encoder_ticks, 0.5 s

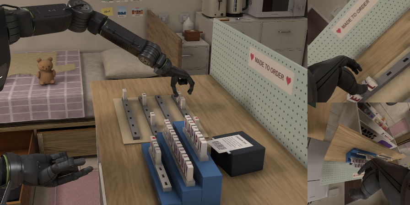R joints 34 102 -66 131 -114 -17 51, 454 -296 225, 94 23 25, 2 70 -71, 29, tips 12 11 104, 12 68 105, 5 37 62, -9 34 56, -18 33 50. L joints 93 64 -122 73 55 -23 59, 620 496 81, 18 5 -98, -94 -27 -19, 36, tips 12 -15 105, 20 -64 105, 5 -64 105, -8 -34 55, -18 -33 50. Torso joints 765. Base. Camera 650 -930 627, -9 92 -38, 99 10 1
2433,3203,1297,3535,753,1852,2628,29,12,11,104,12,68,105,5,37,62,-9,34,56,-18,33,50,3103,2771,662,2880,2669,1781,2722,36,12,-15,105,20,-64,105,5,-64,105,-8,-34,55,-18,-33,50,765,0,0,2048

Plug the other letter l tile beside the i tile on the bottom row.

2433,3203,1297,3535,753,1852,2628,29,12,11,104,13,68,105,5,37,62,-9,34,55,-18,33,50,3070,2761,674,2864,2632,1798,2759,28,12,-20,104,19,-59,105,5,-60,105,-8,-35,55,-18,-33,50,765,0,0,2048
